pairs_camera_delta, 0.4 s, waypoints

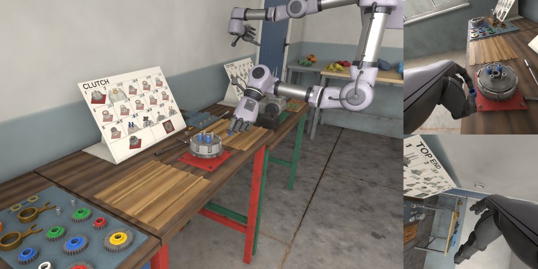R 315 -549 1644, 85 32 41, -19 -54 82, 96, tips 15 -12 123, 26 105 124, 5 106 125, -16 106 122, -40 102 103. L 105 -8 1000, -33 79 52, 24 -46 85, 4, tips 14 -32 108, 22 -57 110, 5 -45 62, -12 -43 56, -28 -40 51. Base. Camera 492, 2 -92 -40

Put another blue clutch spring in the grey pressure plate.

R: position x=+0 y=+0 z=+0 thumb thumb_x=+0 thumb_y=+0 thumb_z=+0 index index_x=+0 index_y=+0 index_z=+0 | L: position x=-62 y=-20 z=-15 rotation rx=+0.4 ry=-9.9 rz=-3.3 grip=-4 thumb thumb_x=+2 thumb_y=-9 thumb_z=-4 index index_x=-1 index_y=+9 index_z=-6 middle middle_x=+0 middle_y=+0 middle_z=+0 ring ring_x=+0 ring_y=+1 ring_z=+1 little little_x=+0 little_y=+0 little_z=+0 | base forward=+0 left=+0 turn_left=+0.0
